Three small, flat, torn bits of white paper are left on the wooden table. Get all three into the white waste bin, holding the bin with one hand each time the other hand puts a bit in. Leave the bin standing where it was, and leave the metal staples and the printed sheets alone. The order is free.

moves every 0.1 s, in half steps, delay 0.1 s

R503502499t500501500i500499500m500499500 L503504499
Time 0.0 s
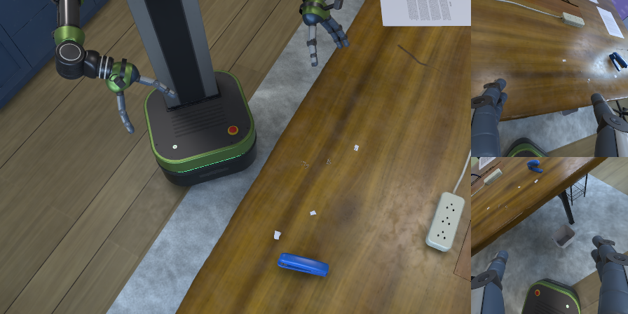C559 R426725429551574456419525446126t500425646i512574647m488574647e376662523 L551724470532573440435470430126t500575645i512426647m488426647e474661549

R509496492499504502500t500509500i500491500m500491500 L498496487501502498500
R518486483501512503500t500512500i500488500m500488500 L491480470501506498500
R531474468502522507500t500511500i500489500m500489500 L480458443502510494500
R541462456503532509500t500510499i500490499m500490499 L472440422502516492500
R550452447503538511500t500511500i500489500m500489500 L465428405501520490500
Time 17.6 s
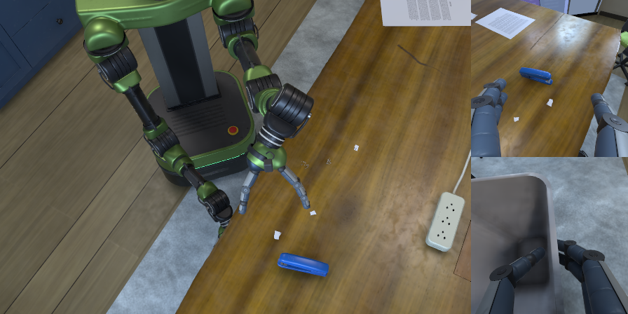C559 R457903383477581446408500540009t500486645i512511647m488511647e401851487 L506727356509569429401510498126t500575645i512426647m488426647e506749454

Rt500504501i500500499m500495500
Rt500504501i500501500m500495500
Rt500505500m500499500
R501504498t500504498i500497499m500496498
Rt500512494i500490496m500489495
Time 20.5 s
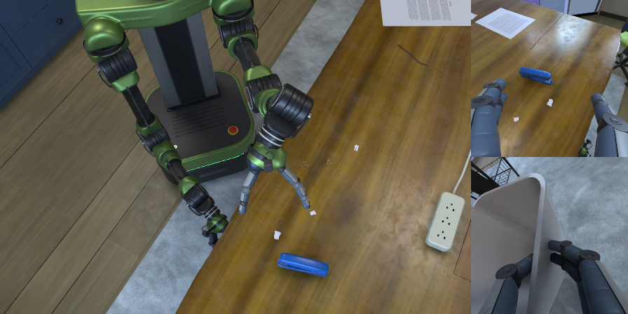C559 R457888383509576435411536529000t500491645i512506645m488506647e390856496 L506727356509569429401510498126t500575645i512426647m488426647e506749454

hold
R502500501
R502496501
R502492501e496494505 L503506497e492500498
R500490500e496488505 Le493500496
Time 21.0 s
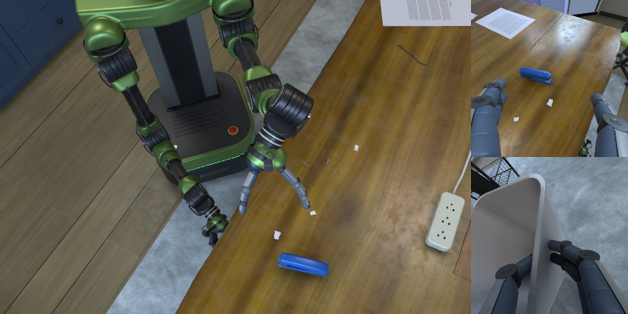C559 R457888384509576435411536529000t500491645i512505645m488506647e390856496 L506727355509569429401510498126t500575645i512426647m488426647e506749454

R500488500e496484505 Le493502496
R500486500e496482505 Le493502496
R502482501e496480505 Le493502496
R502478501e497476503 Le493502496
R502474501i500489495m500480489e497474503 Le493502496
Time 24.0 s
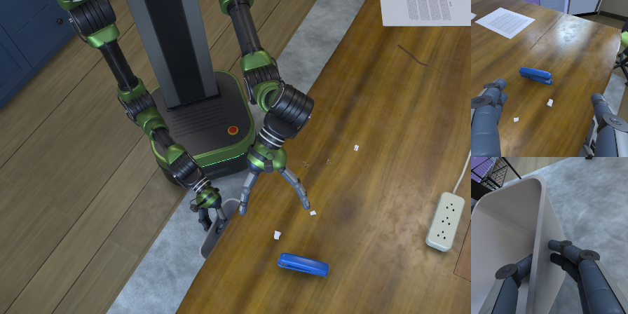C559 R456831383509576435411536529000t500491645i512506645m488506646e390802496 L506727355509569429401510498126t500575645i512426647m488426647e505744459

R502450501e494450506 Le490482512
R502450501e494450506 Le489482513
R503450499e494450506 Le489480513
R503452499e494450506 Le489480513
R503454499e494450506 Le489480513
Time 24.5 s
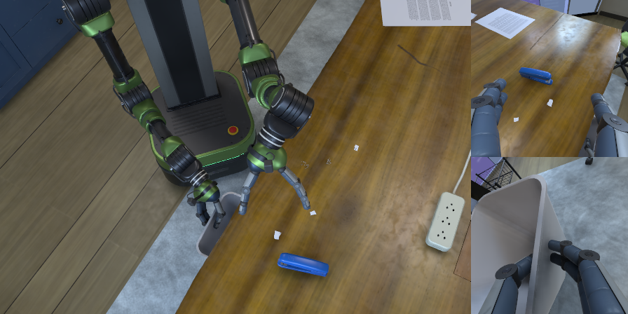C559 R456818384509576435411536529000t500491645i512506645m488506646e390788496 L506727355509569429401510498126t500575645i512426647m488426647e504739463

R502458501e494452506 Le489478513
R502458501e494452506 Le489478513
R502462501e494454506 Le489478513
R503464499e494458506 Le490480512
R503466499e494464506 Le491482510
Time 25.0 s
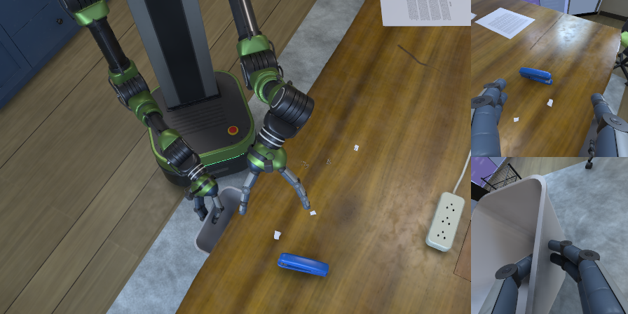C559 R456810384509576435411536529000t500491645i512506645m488506646e390779496 L506727355509569429401510498126t500575645i512426647m488426647e503735465

R503468499e494470506 Le491484510
R502470501e494472506 L503502499e491486508
R502474501e494474506 Le491486508
R502478501e494478506 Le492488506
R503480499e494482506 Le492490506
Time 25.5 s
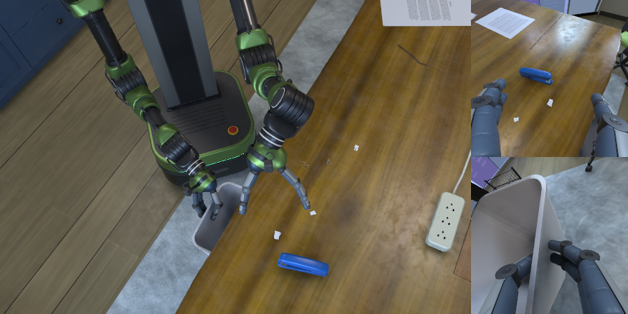C559 R456803384509576435411536529000t500491645i512506645m488506646e390771496 L506727355509569429401510498126t500575645i512426647m488426647e503731467

R503484499e494484506
R503486499e494488506
R503490499e494490506
R502492501e494494506 L503502499
hold
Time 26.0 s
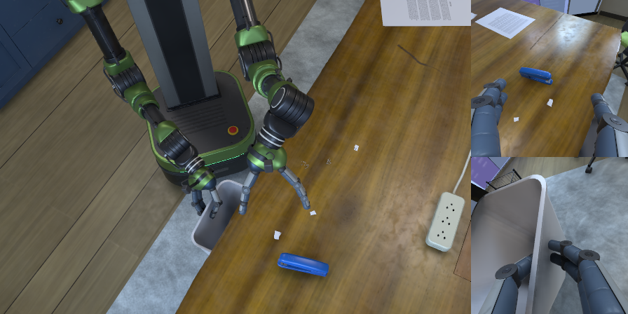C559 R457799384509576435411536529000t500491645i512506645m488506646e390767496 L506727355509569429401510498126t500575645i512426647m488426647e503729469

hold
hold
R499496489501496498500 L515520499501506498500
R498490479499492497500 L532538498501510496500
R496484465499486497500 L553566498504516493500
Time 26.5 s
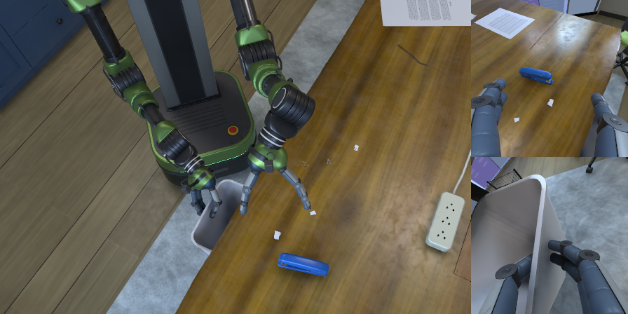C559 R456798383510576436411536528000t500491645i512506645m488506646e390767496 L507728356508569428401511500126t500575645i512426647m488426647e503728469

R498482461498482499500 L568584498505518491500
R496482465500484500500t500524486i500491497 L574592498506520489500
R497486476501488498500 L570586499505520491500
R498492487501492498500 L555568499504516493500
R500498494 L538548499504510495500
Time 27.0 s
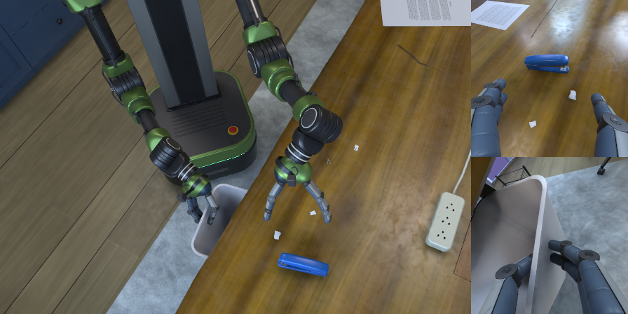C559 R455794376518576437409536518000t500491645i512506646m488506646e391765490 L522747356502572430403518515126t500575645i512426647m488426647e511726470

L521526498501506496500
hold
hold
hold
hold
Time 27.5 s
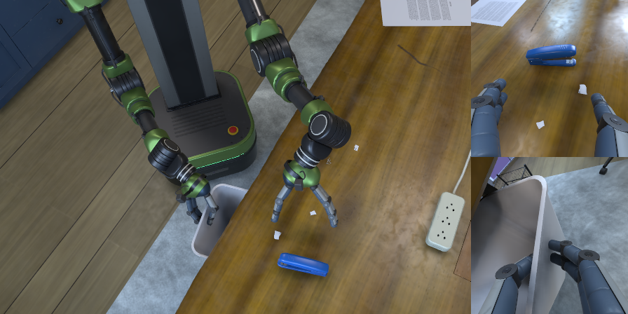C559 R455794376518576437408536517000t500491645i512506646m488506646e391765489 L524750356502572430404519518126t500575645i512426647m488426647e512725469

hold
hold
R504502499
hold
hold
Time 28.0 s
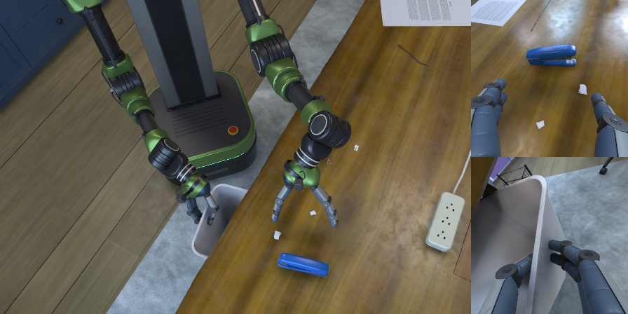C559 R456794376518575437408536517000t500491645i512506646m488506646e391765489 L524750356502572431404519518126t500575645i512426647m488426647e512725469

hold
L504518480
L505532466502498501500
L506540460
L506538466
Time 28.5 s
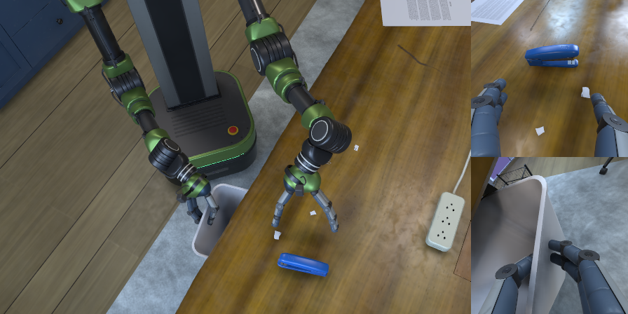C559 R456794376518575437408536517000t500491645i512506646m488506646e391765489 L524753352502572431403519517126t500575645i512426647m488426647e513722468

L505534478
L504528487
hold
hold
hold
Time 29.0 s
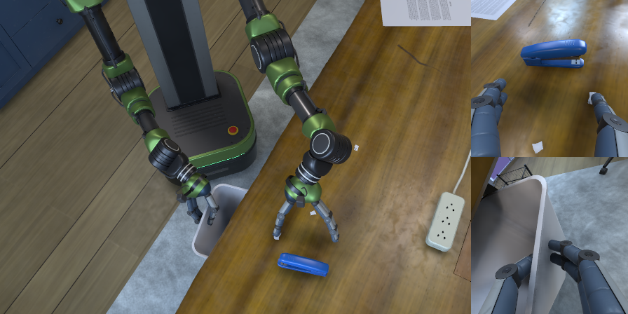C559 R456794376518575437408536517000t500491645i512506646m488506646e391765489 L525758349502572431403519517126t500575645i512426647m488426647e513716465

R506504495 L488508505
R511504493 L472508514
R515504492 L449508528
R513502492 L433508538
L423508545
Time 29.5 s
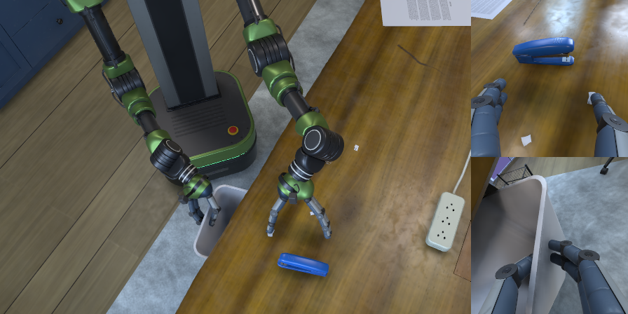C559 R457795375518575437408536517000t500491645i512506646m488506646e392764488 L519758352502572431403519517126t500575646i512426647m488426647e510723467

R505502497 L420508548
L425508545
L433508540
L450508530500500500500
L464508522
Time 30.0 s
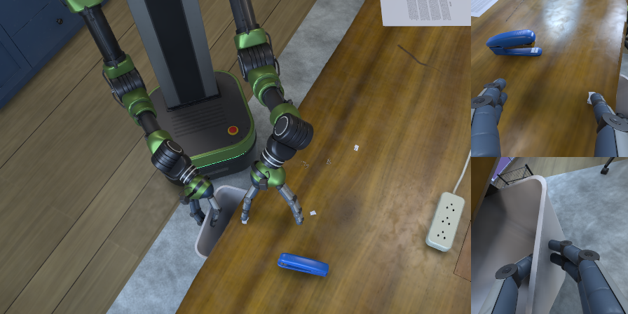C559 R458795374518575437408536517000t500491645i512506646m488506646e392764488 L503758362502572431403519517126t500575646i512426647m488426647e501739477

L474506517
L477506512t500501499
L479506512
L480506510
L482506511t500501500
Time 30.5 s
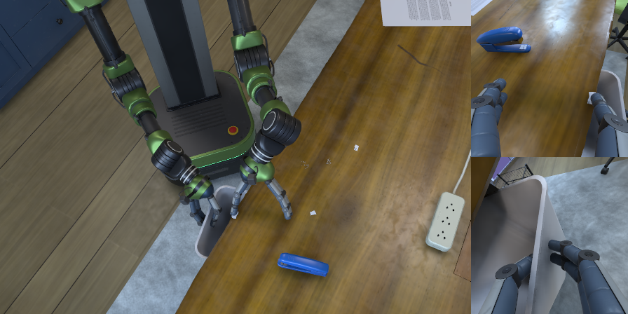C559 R458795374518575437408536517000t500491645i512506646m488506646e392764488 L497758366502572431403518517126t500575645i512426647m488426647e498743480

L485504508
L490502505
hold
Lt500499500
hold
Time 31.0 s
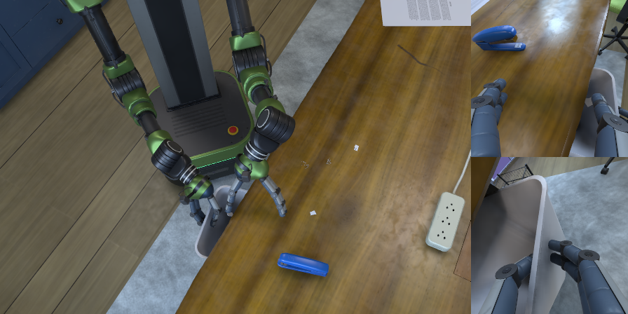C559 R458795374518575437408536517000t500491645i512506646m488506646e392764488 L494758367502572431403519517126t500576645i512426647m488426647e496745482

hold
hold
hold
Rt500522487i500485492m500481491
hold
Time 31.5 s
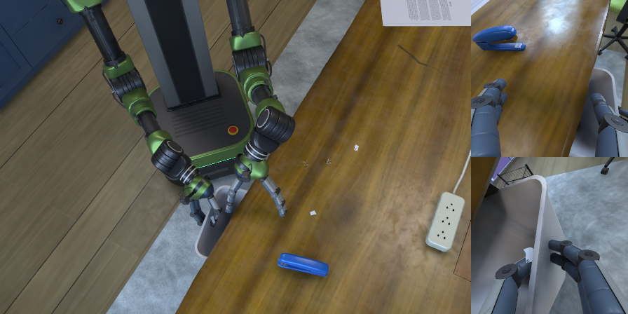C559 R458795374518575437408536517000t500491645i512506646m488506646e392764488 L494758367502572431403519517126t500575645i512426647m488426647e496745482

hold
hold
hold
hold
hold
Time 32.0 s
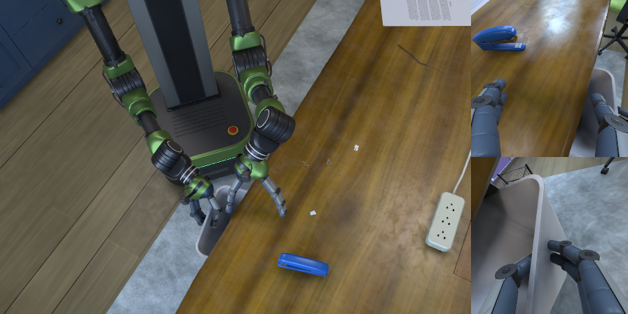C559 R458795374518575437408536517000t500491645i512505645m488506646e392764488 L494758367502572431403519517126t500575645i512426647m488426647e496745482

hold
hold
hold
hold
hold
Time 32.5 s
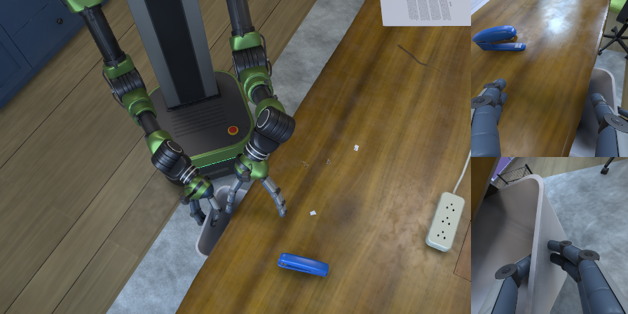C559 R458795374518575437408536517000t500491645i512505645m488506646e392764488 L494758367502572431403519517126t500575645i512426647m488426647e496745482

hold
hold
hold
hold
hold
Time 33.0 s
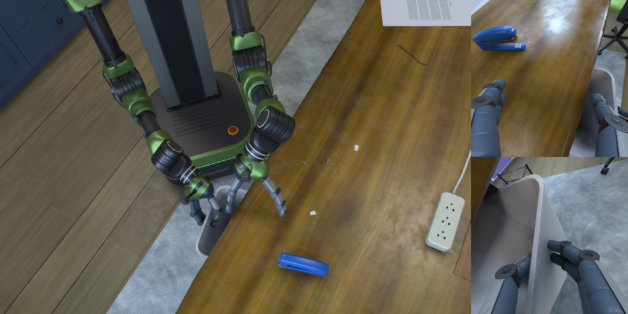C559 R458795374518575437408536517000t500491645i512505645m488506646e392764488 L494758367502572431403519517126t500575645i512426647m488426647e496745482

hold
hold
hold
hold
L509486499
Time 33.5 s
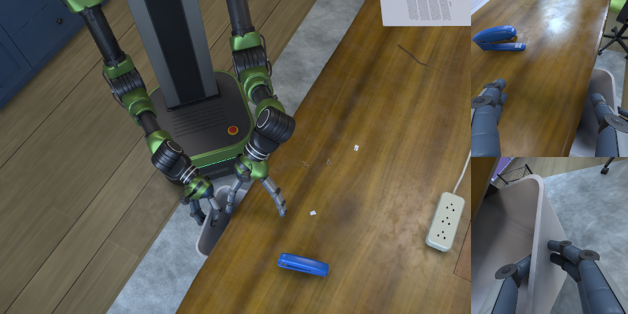C559 R458795374518575437408536517000t500491645i512505645m488506646e392764488 L494758367502572431403519517126t500575645i512426647m488426647e496745482

L519468500
L550456501500498500500
L581462503502496501500
L608480505504494501500
L620494505504494499500
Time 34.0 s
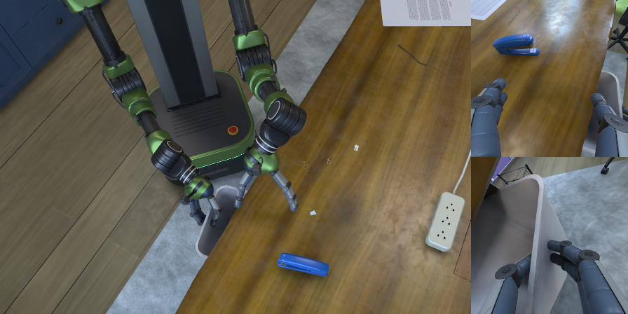C559 R458795374518575437408536517000t500491645i512505645m488506646e392764488 L503751368503572431403519515126t500575645i512426647m488426647e500742480

L624502506504492499500
L624504506503492499500
L622504505502492501500
L622504505502494501500
L616504505504494499500
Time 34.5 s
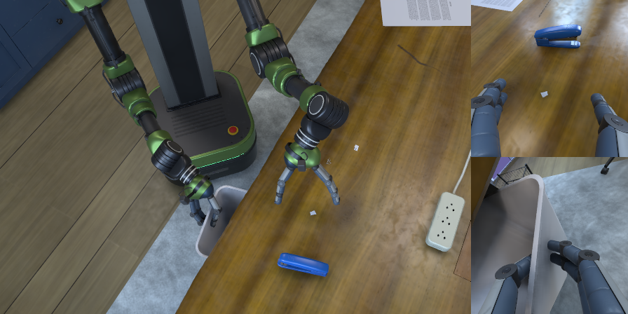C559 R458795374518575437408536517000t500491645i512505645m488506646e392764488 L530750370507574433402518510126t500575645i512426647m488426647e511737479

L604506504504494499500
L579506502
L556504501502496501500
L532504500
L515504499500498500500
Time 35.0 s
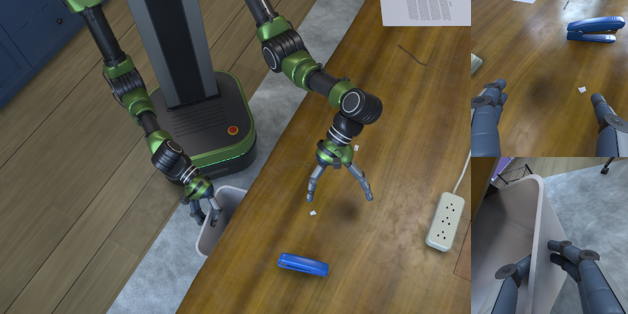C559 R458795374518575437408536517000t500491645i512505645m488506646e392764488 L548750371509575435402518508126t500575645i512426647m488426647e521730477

hold
hold
hold
R510502514 L503516484
R521502534 L505530472
R538504560 L505538466
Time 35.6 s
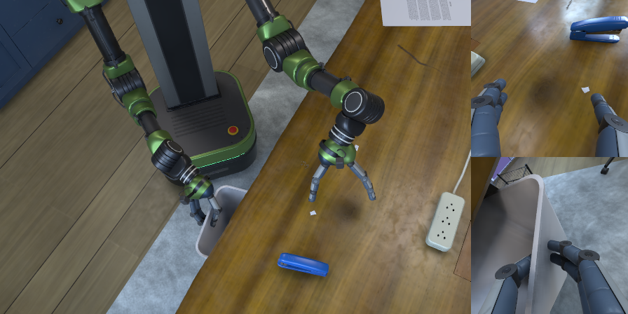C559 R458795375518575437408536517000t500491645i512505645m488506646e392764488 L549751370509575435402518507126t500575645i512426647m488426647e522729477

R549504576 L504538468
R552502582 L503534478
R547500576 L502528488
R536502558 L491520501
R527502540 L475512513
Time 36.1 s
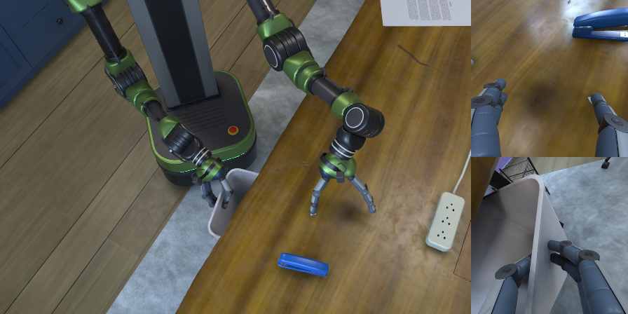C559 R468795392518575437408536517000t500491645i512505645m488506646e391767498 L549758365509575435402518507126t500575645i512426647m488426647e522725474

L454510527
R508504507 L438508537t500501500
R504502501 L427508544
L420508546
L420508546
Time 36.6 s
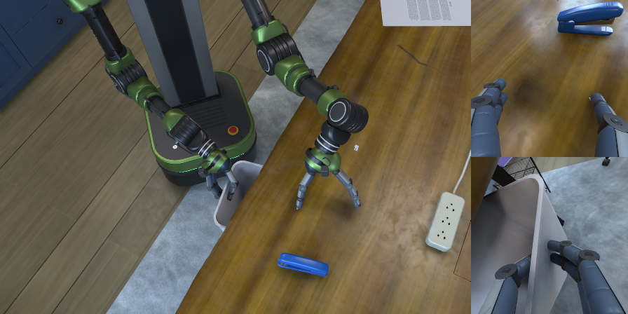C559 R470795396518575437408536517000t500491645i512505645m488506646e391767499 L539758371509575435402518507126t500575645i512426647m488426647e516736480

L420508548
L422508547
L422508547t500501500
L430508543
L440508538
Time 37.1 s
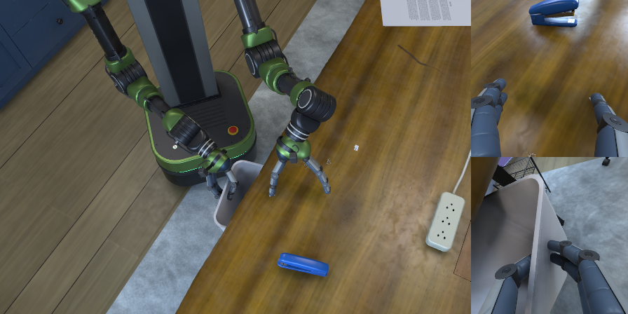C559 R470795396518575437408536517000t500491645i512505645m488506646e391767499 L522758381509575435402518506126t500575646i512426647m488426647e506748489

L455508528
L467508519
L475508513
L479508512
L481508513
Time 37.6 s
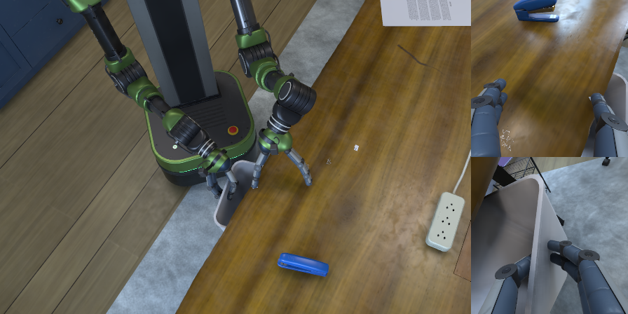C559 R470795396518575437408536517000t500491645i512505645m488506646e391767499 L511758388509575434402517507126t500575646i512426647m488426647e500754495

L482506511
L482506511
L485506508
L492504506
hold
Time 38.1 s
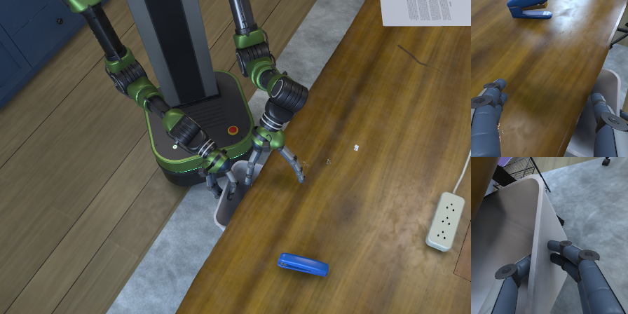C559 R470795396518576437408536517000t500491645i512505645m488506646e391767499 L507759390509575435402518507126t500576646i512426647m488426647e499755497

L500504500
hold
hold
hold
hold
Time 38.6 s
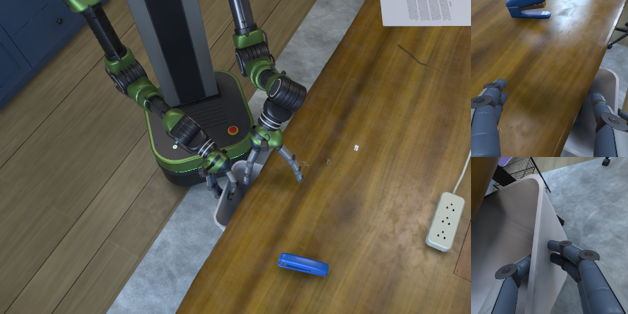C559 R470795396518575437408536517000t500491645i512505645m488506646e391767499 L506759390509575435402518507126t500576646i512426647m488426647e498756497

hold
L510482501
L521464507
L552456521498494499500
L581464536496490499500
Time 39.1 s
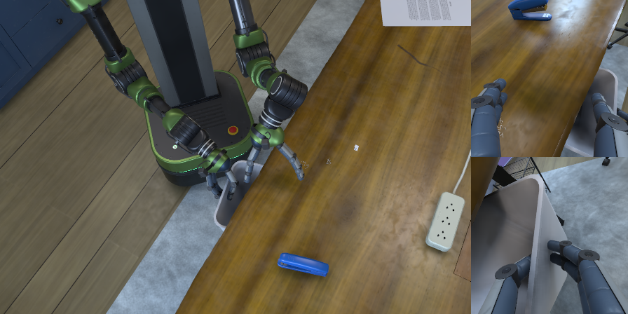C559 R470795396518575437408536517000t500491645i512505645m488506646e391767499 L508754391509575435402518507126t500576646i512426647m488426647e500755496

L604480548496486499500
L615494553496486499500
L620502553496486499500
L620504553494486498500
L618504552494484498500
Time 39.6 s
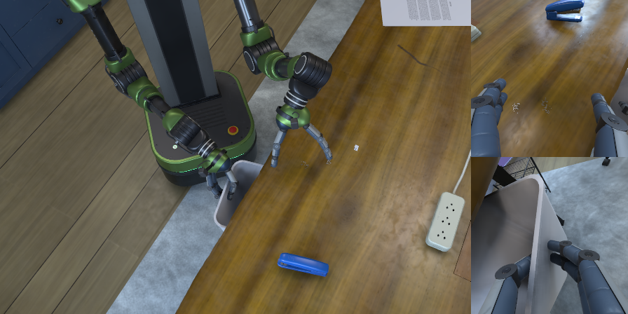C559 R470794396518575437408536517000t500491645i512505645m488506646e391767499 L529750401516573434402519498126t500576646i512426647m488426647e506756501

L617504554494484498500
L619504555497484497500
L619504555497486497500
L618504552496486499500
L618504552494486498500
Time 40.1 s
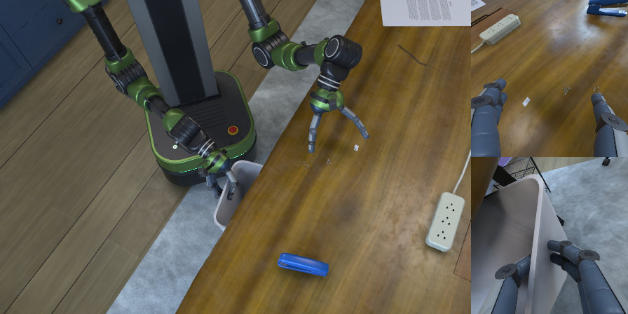C559 R470794396518575437408536517000t500491645i512505645m488506646e391767499 L555750413524570433403520486126t500576646i512426647m488426647e514757507

L612504550496486499500
L603504545496486499500
L579504536496488499500
L557504525
L532504512
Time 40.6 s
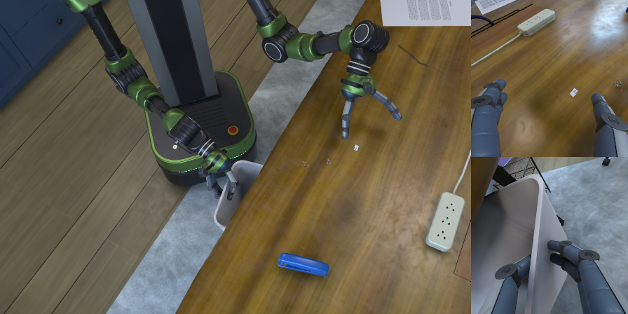C559 R470795396518575437408536517000t500491645i512505645m488506646e391767499 L578750424531567433405520475126t500576646i512426647m488426647e523755512

hold
hold
hold
R512504514500498500500 L506518487500498500500
R523504534500496500500 L512530475
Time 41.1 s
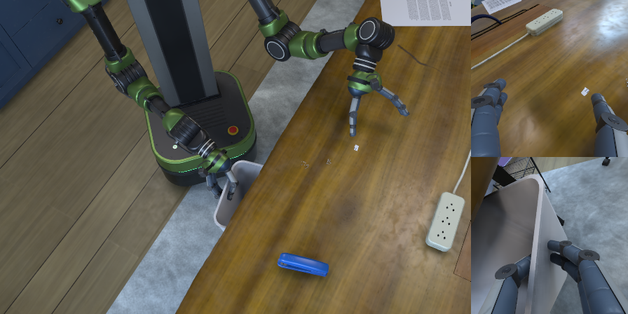C559 R470795396518576437408536517000t500491645i512505645m488506646e391767499 L582750426533567433406520474126t500576646i512426647m488426647e524754513

R538504560500490500500 L514540469
R549502578499488497500 L515538473501500498500
R557502592501486498500 L510534482
R560502597501484498500 L505528491
R559504598500484500500 L491520501
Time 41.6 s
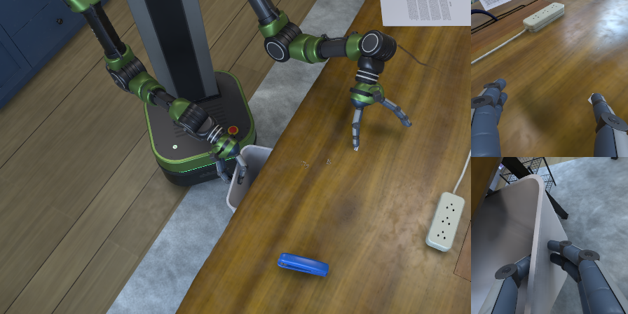C559 R479795411523575438407536510000t500491645i512505645m488506646e389768504 L584757421534567434406521473126t500576646i512426647m488426647e524754511

R559502598500484500500 L477512514
R560504597500484500500 L456510526t500500499
R558502594501484498500 L438510537t500500499
R554502588501484498500 L428510542
R549502578501486498500 L423510545t500502499
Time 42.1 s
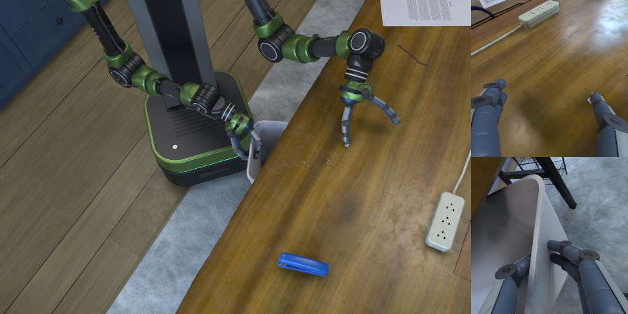C559 R492795432530575441407536499000t500491645i512505645m488506646e388769509 L576758425534566433406520473126t500574646i512426647m488426647e519758515

R538504558 L423510545
R527504540501494498500 L423510545
L423508545
R508502509 L423508545t500503500
L430508543
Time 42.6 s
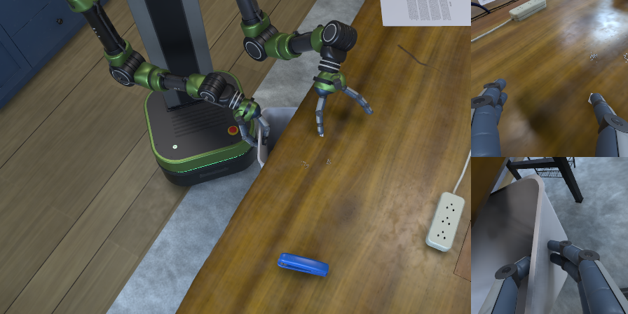C559 R498795443534575443407536493000t500491645i512505645m488506646e388769511 L559758435534566433406520473126t500574645i512426647m488426647e506765524

L438508537
L455508528t500501499
R501504498 L469508518
L484508510
hold
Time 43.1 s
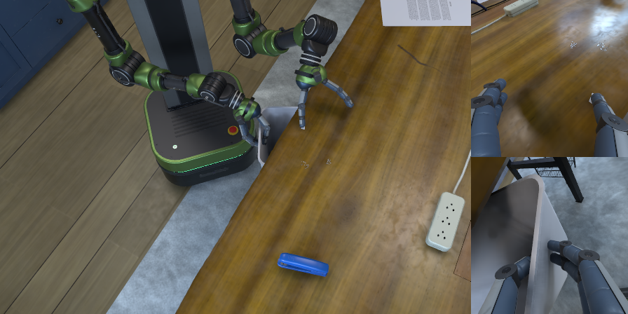C559 R498795443534575443407536493000t500491645i512505645m488506646e388769511 L548758442534566433406520473126t500575646i512426647m488426647e497768532

hold
hold
L492508506
L479508512
L464506522
L451506529
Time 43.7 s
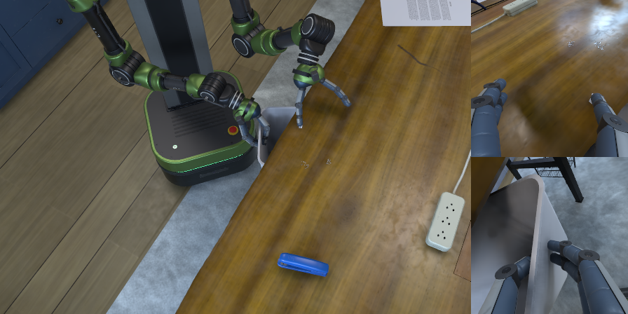C559 R498795443534575443407536493000t500491645i512505645m488506646e388769511 L546758443534567433406520473126t500575645i512426647m488426647e495768533

L444506532
L446508531
L464506522t500501500
Lt500499500
hold
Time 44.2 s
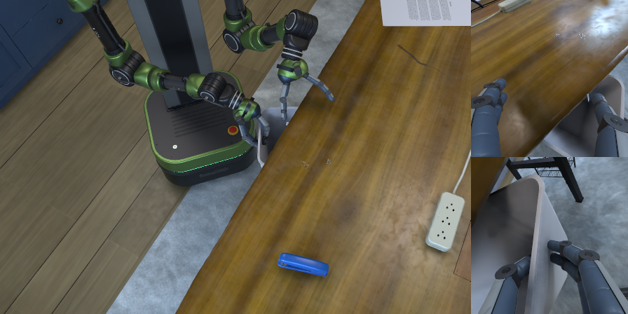C559 R498795443534575443407536493000t500491645i512505645m488506646e388769511 L535758450534567434406521473126t500577645i512426647m488426647e487770541

hold
hold
hold
hold
hold
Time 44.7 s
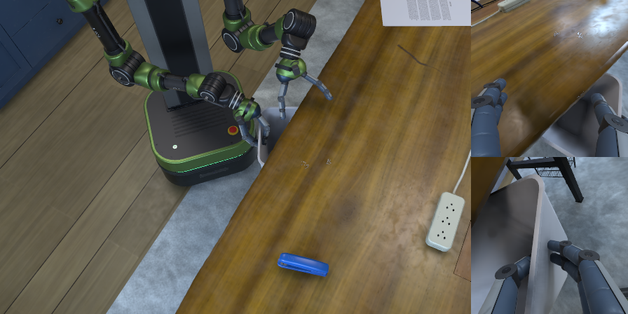C559 R498795443534575443407536493000t500491645i512505645m488506646e388769511 L534758450534567434406521473126t500575645i512426647m488426647e487770541

hold
hold
hold
hold
hold
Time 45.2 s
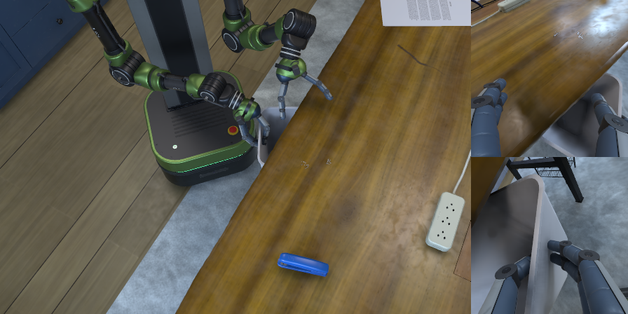C559 R498795443534575443407536493000t500491645i512505645m488506646e388769511 L534758450534567434406521473126t500575645i512426647m488426647e487770541

L486490491
L466474483
L440452470
L424438463499500502500
L418432459
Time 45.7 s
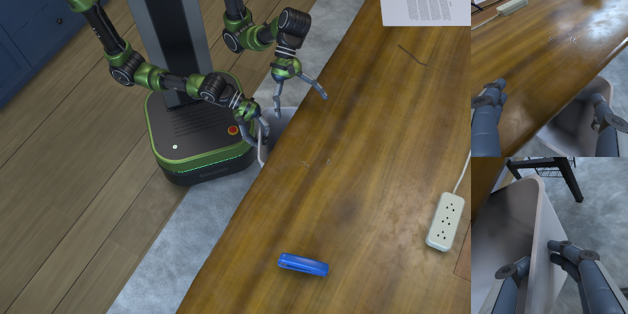C559 R498795443534575443407536493000t500491645i512505645m488506646e388769511 L527752447534567434406521473126t500575645i512426647m488426647e488769538

L422436463
L440450470
L459468478
L479484487
hold
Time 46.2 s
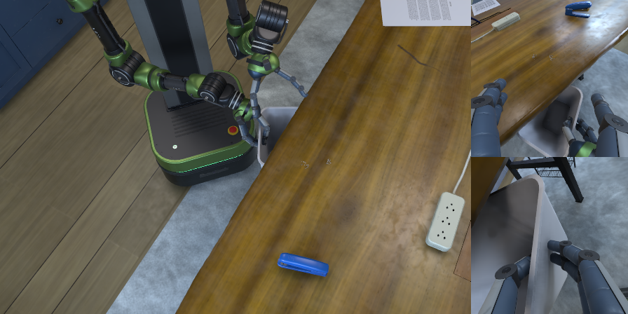C559 R498795443534575443407536493000t500491645i512505645m488506646e388769511 L513740440534567434406521473126t500575645i512426647m488426647e491768529

hold
hold
R492504485500502500500 L507498479501502503500
R479506466500506500500 L512490456503502503500
R461510437500512500500 L519478422505504506500
